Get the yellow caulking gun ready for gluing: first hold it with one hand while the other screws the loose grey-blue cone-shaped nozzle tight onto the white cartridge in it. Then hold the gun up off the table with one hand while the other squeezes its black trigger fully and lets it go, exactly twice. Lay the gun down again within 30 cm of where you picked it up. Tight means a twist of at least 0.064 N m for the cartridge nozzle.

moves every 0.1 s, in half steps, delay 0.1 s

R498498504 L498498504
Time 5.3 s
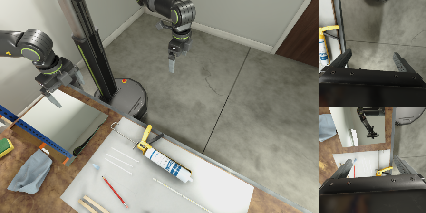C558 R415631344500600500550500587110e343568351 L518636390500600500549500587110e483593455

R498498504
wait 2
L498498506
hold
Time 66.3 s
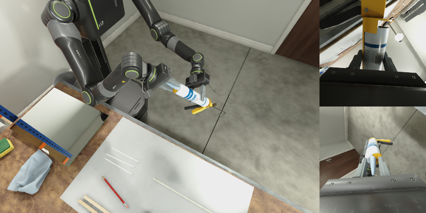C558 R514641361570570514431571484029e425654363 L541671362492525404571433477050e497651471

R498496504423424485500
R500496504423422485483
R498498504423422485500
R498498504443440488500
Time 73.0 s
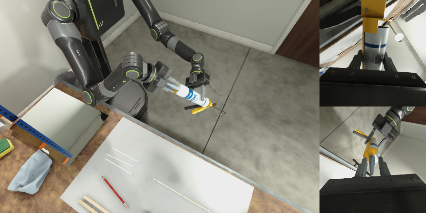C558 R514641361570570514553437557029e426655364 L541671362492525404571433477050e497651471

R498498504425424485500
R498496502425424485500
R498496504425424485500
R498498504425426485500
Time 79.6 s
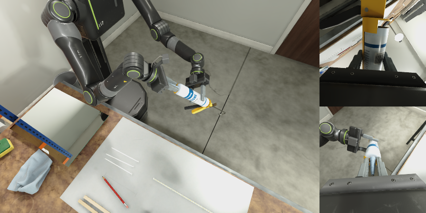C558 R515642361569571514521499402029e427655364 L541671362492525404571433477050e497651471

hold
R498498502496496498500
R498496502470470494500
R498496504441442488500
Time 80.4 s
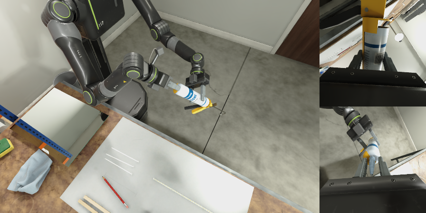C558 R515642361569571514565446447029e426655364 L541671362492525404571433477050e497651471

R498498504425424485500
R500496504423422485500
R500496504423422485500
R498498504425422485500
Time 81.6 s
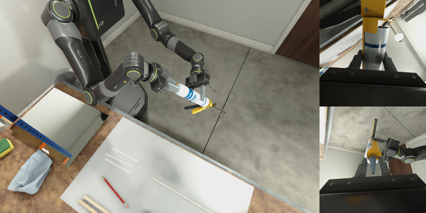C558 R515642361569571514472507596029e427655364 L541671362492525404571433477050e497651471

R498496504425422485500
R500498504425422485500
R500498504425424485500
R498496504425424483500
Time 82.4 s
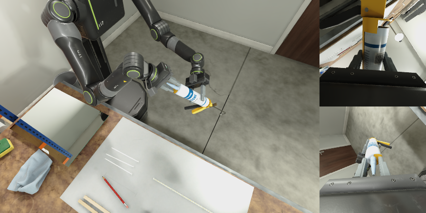C558 R515642361569571514436569466029e427655364 L541671362492525404571433477050e497651471

R498496504425422485500
R500496502427426485500
R500498504453452489500
R498498504
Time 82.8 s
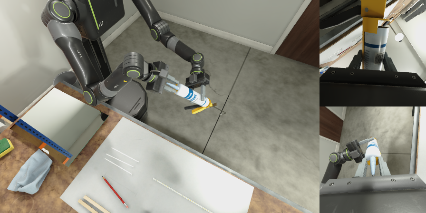C558 R515642361569571513480537409029e427655364 L541671362492525404571433477050e497651471

hold
R498496504500500500500
hold
R498496504498500500494
hold
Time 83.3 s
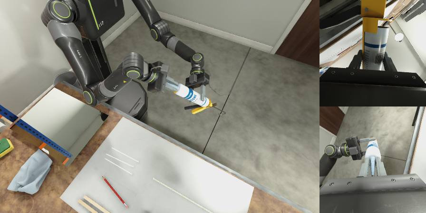C558 R515642361570571514488530405016e426655364 L541671362492525404571433477050e497651471

R498496502500500500500
hold
hold
R498496504530530506500
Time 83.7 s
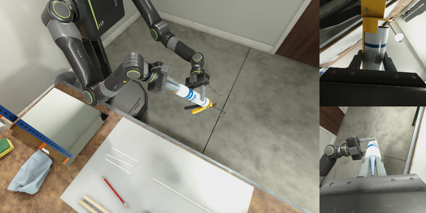C558 R515642361569571514488530405016e426655364 L541671362492525404571434477050e497651471

R498498504559560512500
R498498504569570514500
R498496504569572514500
R498496504569572514500
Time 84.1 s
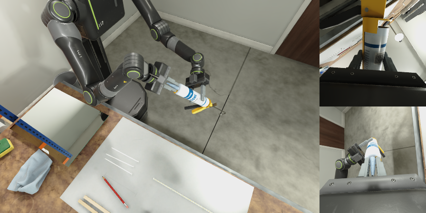C558 R515642361569571514450561439016e427655364 L541671362492525404571434477050e497651471

R498496504569572512500
R498496504569572512500
R498496504571570513500
R500496504571570513500
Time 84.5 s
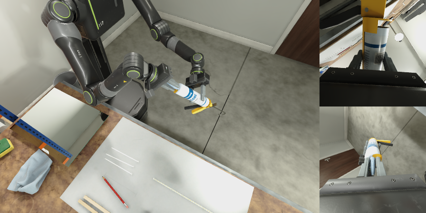C558 R515642361570571514428569510016e426655364 L541671362492525403571434477050e497651471

R500496504569572514500
R500496504569572514500
R500496504569572512500
R498496504571572513500
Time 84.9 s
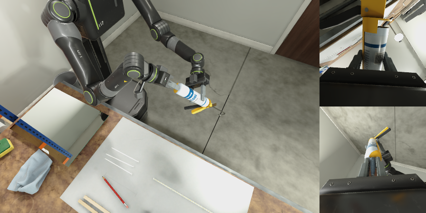C558 R515642361569571514447537576016e427655365 L542671362492525403572434477050e497651471

R498496504571572513500
R498496502569572512500
R500496504569570512500
R500496504571572513500
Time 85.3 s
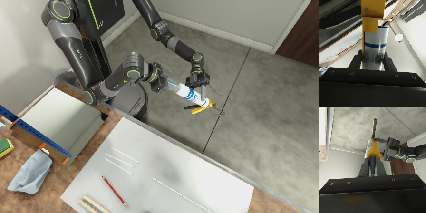C558 R515642361569571514489492599016e427655365 L541671362492525404572434477050e497651471

R500496502571572513500
R498496502569572512500
R498496502569572512500
R498496504571572513500
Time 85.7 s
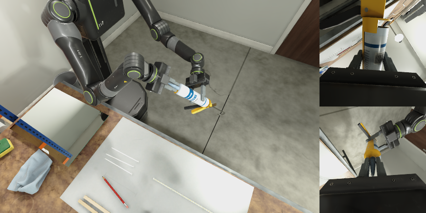C558 R515642361569571514542445573016e427655365 L541671362492526404572434477050e497651471

R498498504571572515500
R498498504571572515500
R500496504565566512500
R498496504542542507500
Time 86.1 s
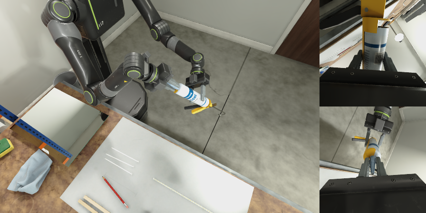C558 R515642361569571514571430505017e427655365 L541671362492525404571434477050e497651471

R498496504
hold
hold
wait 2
R500496504500500500516
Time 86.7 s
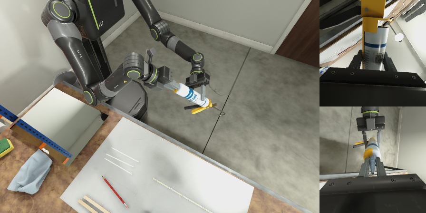C558 R515642361569571514572433479016e427655365 L541671362492525404571434477050e497651471

hold
hold
hold
hold
hold
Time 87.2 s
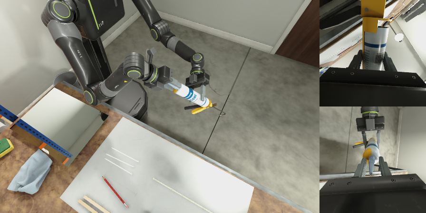C558 R515642361569571514572434479032e427655365 L541671362492525404571433477050e497651471

hold
hold
hold
hold
hold
hold
hold
hold
hold
R498498504
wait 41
R478478499
R458456495
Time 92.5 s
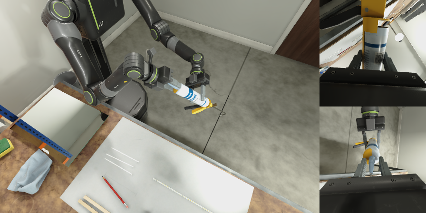C558 R515642361569571514572434479032e427655365 L541671362492525404571434477050e497651471

R444434490500496498500
R447426489498492498500
R477432487496480496500
R513446489495470492500 L498492506500500502500
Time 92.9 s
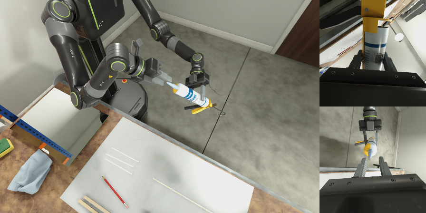C558 R504626357570569518572432486032e419643352 L541670362492525404571433477050e497651471

R531454490495466488500 L496488508499502508500
R533456490495466486500 L489482509497504516500
R529454490495468482500 L483474511496504524500
R525452490497470480500 L479468513496506530500
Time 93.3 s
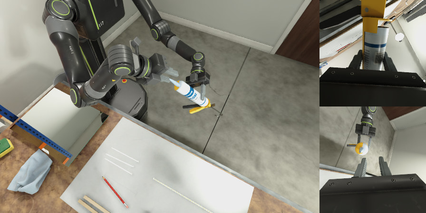C558 R511618355570564532567426504032e423637350 L540669363488523404577440476050e497651471

R525454490495472478500 L479466513496508530500
R525454490496474476500 L481466513496508530500
R525454490496474474500 L481468515498508530500
R521456487496476472500 L481468517498510532500
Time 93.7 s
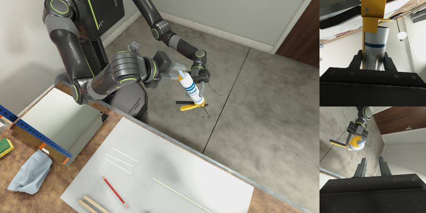C558 R518607351572551548548414520032e429628349 L536662365477517404588462472050e499651472

R515464491498484476500 L481468519498510532500
R510474495499490484500 L481466519500510530500
R504484500499494492500 L479466519500510530500
R500492504 L479464519500512530500
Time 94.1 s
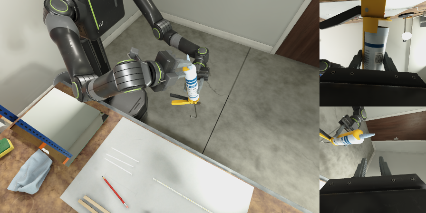C558 R520602349573542554534409525032e431624349 L532656368466510406592485465050e500650473

L479468521500512530500
L481468523500512528500
R498498504 L485474521500510524500
L489476515501508516500
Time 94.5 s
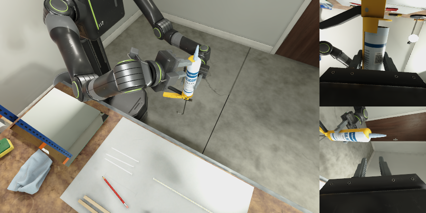C558 R520602349573542554534409525032e431624349 L529650371457503410590505457050e501650474

L493484510499506508500
hold
L496496504
hold
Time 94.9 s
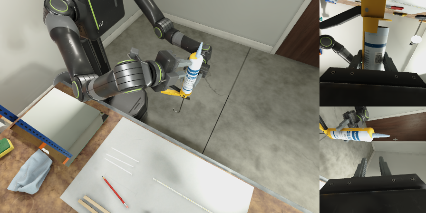C558 R520602349573542554534409525032e431624349 L529649372454501411589508455050e502649474

hold
hold
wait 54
R497506516494496494540 L493488512499502508500
R496516528487492487540 L489480517501508516500
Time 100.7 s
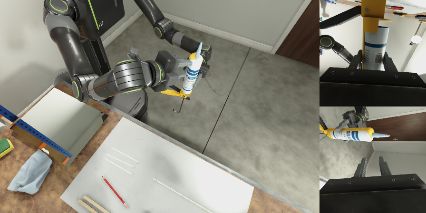C558 R520602349573542554533409526032e431624349 L528649372454501411589508454050e502650474

R496524538483490483540 L487472521503512522500
R493528544479488481540 L484466525502514524500
R489532547477486479540 L482466527502514524500
R487532551479486479500 L484466529504516524500
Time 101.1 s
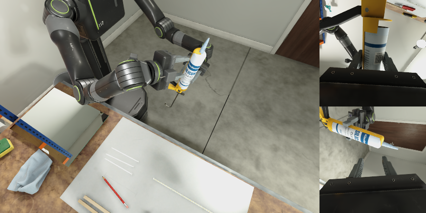C558 R519609358574540555516411543063e427634351 L525643377446494416580526446050e503650476

R485532553479486479500 L484466529504516524500
R482532555479486477500 L484466531504516524500
R478532555480486475500 L484466533504518524500
R476532557482486475500 L486466533504518524500
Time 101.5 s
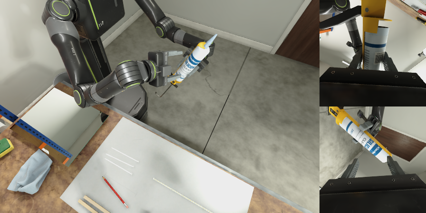C558 R516616368575536556498417556074e424643354 L523638382438487422568540439050e504650476

R472532556481486477500 L486466533507520522500
R470532558482488475500 L488468535507520520500
R468532558484488473500 L488466535507520520500
R466530556484488475500 L488468537507520520500
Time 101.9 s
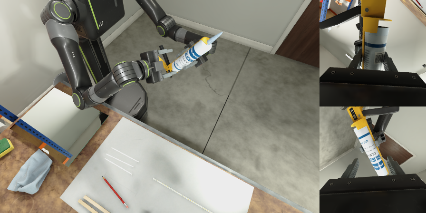C558 R511623380576529559477428566074e416654359 L521631389430480432551554433050e506648477

R471524546485492479500 L490472531505516516500
R478518535491494485500 L492480524503512512500
R489508519496496494500 L493488514
R496500508498498498500
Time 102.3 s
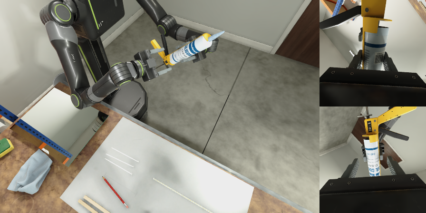C558 R505628388576524561464438570074e409663365 L519627394425475439537561430050e507648478

L498496502
hold
hold
hold
hold
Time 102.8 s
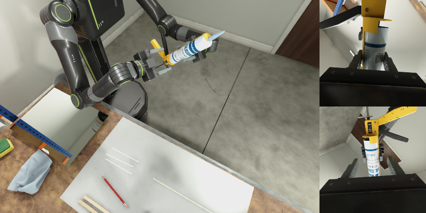C558 R505629388576524561463439570074e409663365 L519627394425475439537561430050e507648478

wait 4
R515504517
R532510530498500502500
R547514543
R553514547
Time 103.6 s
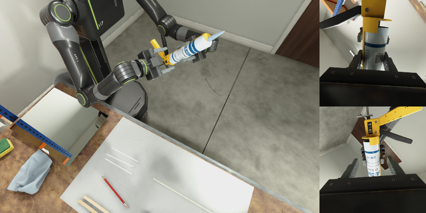C558 R512631393575525561464439570074e418667372 L519627394425475439537561430050e507648478

R545514543
R532510532
R521506521
R513502515
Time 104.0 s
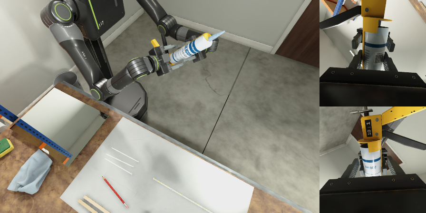C558 R520634401575525561464439570074e427669382 L519627394425475439537561430050e507648478

R505500508
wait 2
R498498504500500500460
R498498504500500500460
R498498504500500500460
hold
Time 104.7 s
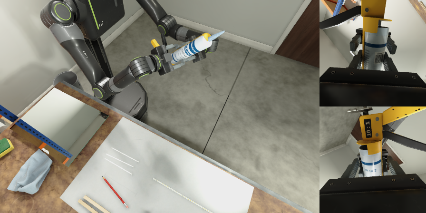C558 R521634401575525561464439570074e428670383 L519627394425475439537561430050e507648478

hold
R498498502500500500460
R498496502500500500460
R498496504500500500460
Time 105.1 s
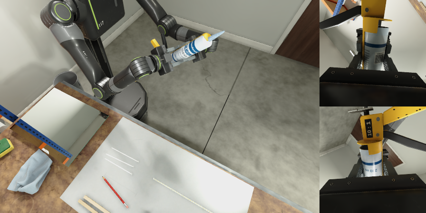C558 R521634401575525561464439570050e428670383 L519627394425475439537561430050e507648478

R498496504500500500460
R498496504500500500460
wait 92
L498496504502500500522
hold
hold
hold
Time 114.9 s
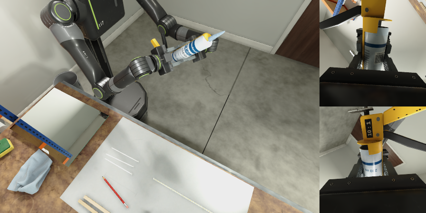C558 R521634401575525561464438570050e428670383 L519627394425475439536561430050e507648478

L496498504500500500500
hold
L498498506
L513502517
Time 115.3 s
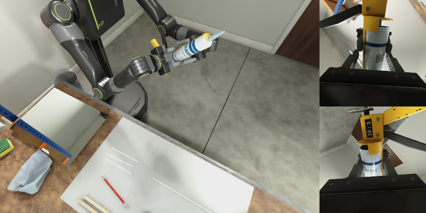C558 R521634401575526561464439571050e428670383 L519627394425475439536561430072e507648478

L532510530
L551516545
R500496502 L563520556500498502536
R511494491496506498500 L561522550506494506500
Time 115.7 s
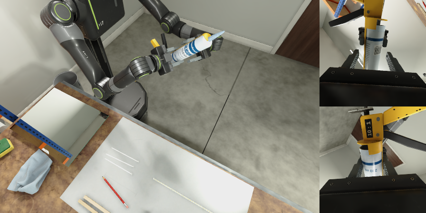C558 R521634401575525561464439570050e428670383 L528630401425475439536562430072e511645481

R523492477494514496500 L550522531513490515500
R534488464490522493500 L533518512519486519500
R541488453489530491500 L520516499521486519500
R544486445487532491500 L512514493521486519500
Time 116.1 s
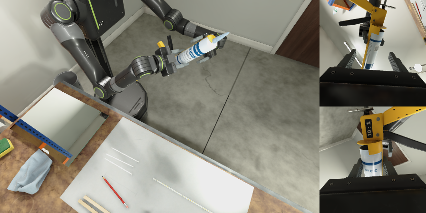C558 R528633395583526549471445578050e429669383 L539635406433474430534573440093e515645487

R542486443485532491500 L511514489521484521500
R538486444483530491500 L511514489521484521500
R534486444483530491500 L513514491521484521500
R528484444481530491500 L513514491521484521500
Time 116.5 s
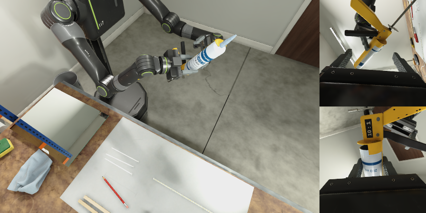C558 R537631382594525524488457589050e433667384 L542638403446476419527586457108e512652491

R525484446479530491500 L513514491519484519500
R521482447479528491500 L513512489519484519500
R519484447479528491500 L513512489519484521500
R515484449476526492500 L511510487517482523500
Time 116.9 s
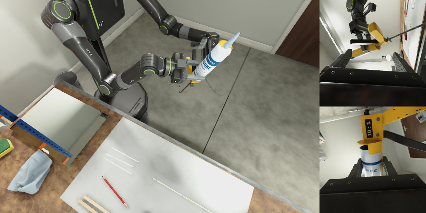C558 R543629369598520499506472596050e436666386 L546642400460482410517595473108e509657493

R511482453476526492500 L511506483515482523500
R509480456475524490500 L509502479510482525500
R507482460475522490500 L508498474506480524500
R504484468478520493500 L505496478505482520500
